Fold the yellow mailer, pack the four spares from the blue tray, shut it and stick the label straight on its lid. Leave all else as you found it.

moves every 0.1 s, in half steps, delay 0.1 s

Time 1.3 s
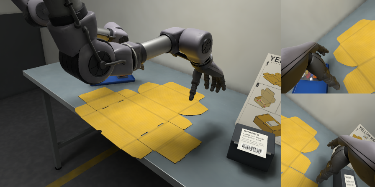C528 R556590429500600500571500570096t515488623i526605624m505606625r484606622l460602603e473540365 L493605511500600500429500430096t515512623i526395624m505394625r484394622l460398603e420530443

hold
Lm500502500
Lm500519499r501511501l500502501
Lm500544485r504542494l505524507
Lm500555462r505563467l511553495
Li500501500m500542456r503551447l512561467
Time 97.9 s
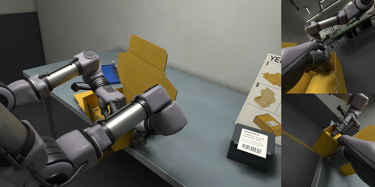C528 R496625400489598519435478572003t515545621i522563624m505562624r488561621l467568609e457580327 L480611408521589459437545563000t532422594i524410626m505459564r489463558l473464555e399580390

R486524496500494502500 L476486570526494512500i501487498
R484524496500494502500 L474500578532492512500i502484497
R484524496500494502500 L474520576532490512500
R486524496500494502500 L476536568528492512500i501489497
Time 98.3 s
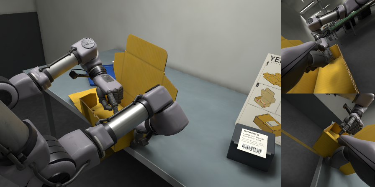C528 R496625400488597519432478570003t514545621i522563624m505562624r488561621l467568609e458580327 L475610424515596478431526567000t533422595i526398624m505459564r489463558l473464555e399579396

L476546560524496514500
R484524496500496502500 L478548544516498512500
L484540526510500508500
L488524510
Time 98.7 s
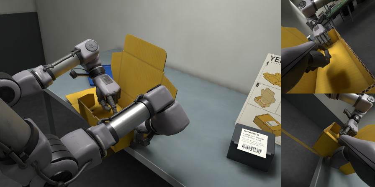C528 R496625400487597519430477568003t514545621i522563624m505562624r488561621l467568609e459579328 L472619436507599493427510568000t533422595i526390621m505459564r489463558l473464555e399578399

R486524496498498502500 L494508502
hold
hold
L494502498
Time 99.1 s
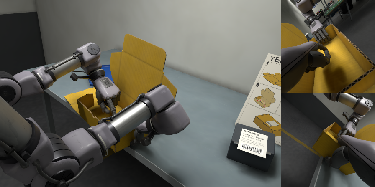C528 R496625400487597519430477568003t514545621i522563624m505562624r488561621l467568609e459579328 L471621437507600494427509568000t533422595i526390621m505459564r489463558l473464555e399578399

hold
L494502496
hold
L494502496
hold
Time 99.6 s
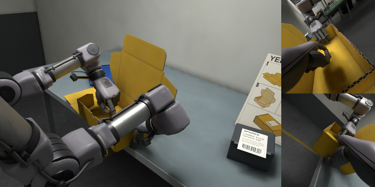C528 R496625400487597519430477568003t514545621i522563624m505562624r488561621l467568609e459579328 L471621436507600494427509568000t533422595i526390621m505459564r489463558l473464555e399579399

hold
hold
R492516500 L496502504502494502500
R498510504500496502500 L498504508502490504500
R502506506500494500500 L498508506502492502500
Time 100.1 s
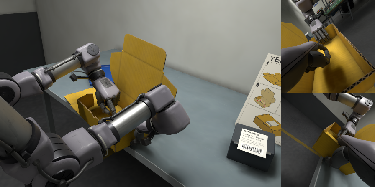C528 R496625400486597518429477567003t515545621i522563624m505562624r488561621l467568609e460579329 L471622437505600495425507566000t533422595i526390621m505459564r489463558l473464555e399579398

R502506508500492500500 L500510504
R500506508500494500500 L500512502
R500506504500494500500i499483494r500496499l500499500 L500512500
L500514502
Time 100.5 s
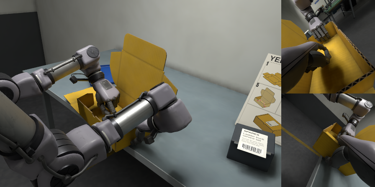C528 R497625401486597517426478564003t515545621i522564624m505562624r488561621l468568609e462578330 L471624437505600496424507564000t533422595i526390621m505459564r489463558l473464555e399579398

L500516502
R498506502500500502500 L500516502
L498518500i500501500
Rt504529483r500498499l500499500 L500518500
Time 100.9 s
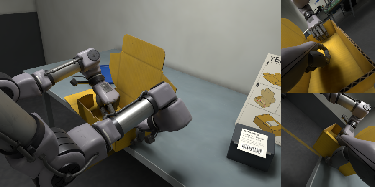C528 R497625401486598516426479564003t515545621i522564624m505562624r488560621l468567609e462578331 L471627438506600495424508565000t533422595i527388621m505459564r489463558l473464555e399579399

R500508500 L498518500
R500508500 Li500503501
L500512498
Rr500497499l500499500
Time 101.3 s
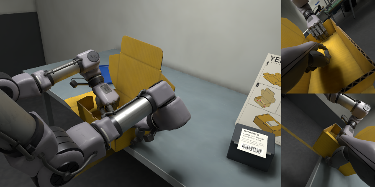C528 R497625401487598515426480564003t515545621i522563624m505562624r488561621l468567609e461577331 L471628438507600494424509565000t533422595i527387620m505459564r489463558l473464555e398579399

hold
Rt504528484i499484494m500494497l500499500
R498512500502504504500t503526486i499485495m500495498 L500512498i500505502
R494514498500510504500t503525487i499486495r500498499
R492518496500514502500t502523488i499487496 L500512498i499505503
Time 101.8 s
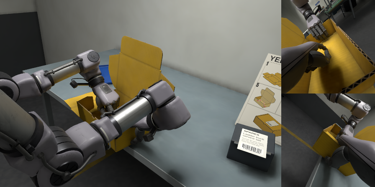C528 R497625401488598514428482567003t515545621i522563624m505562624r488561621l468566609e459578331 L471628438507600494424510565000t533422595i527387620m505459564r489463558l473464555e398579399

R490524494500512502500i499488496m500495498 L500514498
R490530494500510504500t504522489 L498514496504498506500i499506503
R488534492500508504500
Rt504522490i499489497l500499500 Li499508503
